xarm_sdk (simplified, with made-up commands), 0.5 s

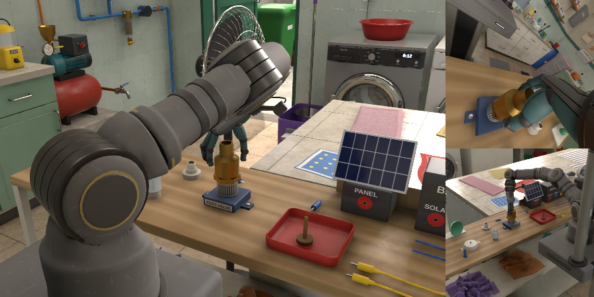R 514 95 107, 0 0 -100, -72 70 0, 62, tips 13 2 104, 17 76 106, 3 77 106. Base. Camera -226 -348 494, 79 48 -39, 51 -86 -2
arm.set_servo_cartesian([513.6, 95.1, 106.8, 179.9, -0.3, -134.2])
arm.set_gripper_position(651)
arm.move_thumb(12.7, 2.1, 104.3)
arm.move_index(17.4, 76.2, 105.5)
arm.move_middle(3.5, 76.7, 105.7)
base.move(0.0, 0.0, 0.0)

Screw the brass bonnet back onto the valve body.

arm.set_servo_cartesian([513.6, 95.5, 106.5, 179.9, -0.3, -135.8])
arm.set_gripper_position(502)
arm.move_thumb(12.8, 10.6, 104.4)
arm.move_index(17.3, 69.8, 105.5)
arm.move_middle(3.5, 68.7, 105.7)
base.move(0.1, 0.1, 0.0)
